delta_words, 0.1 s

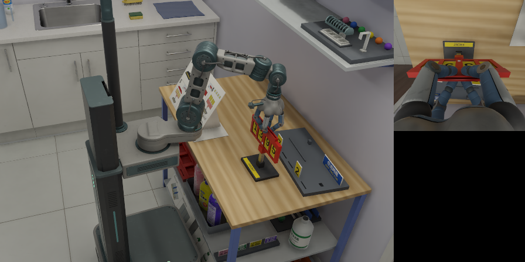R 343 1037 1399, -1 100 1, 41 -1 91, 19, tips 0 -19 155, 19 0 157, 0 19 156, -19 0 156. Base. Camera 2093, 2 61 79, 100 -4 0

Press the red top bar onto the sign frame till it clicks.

R down 5 close 15t500521488i465500475m500467477r535500476 B500500500
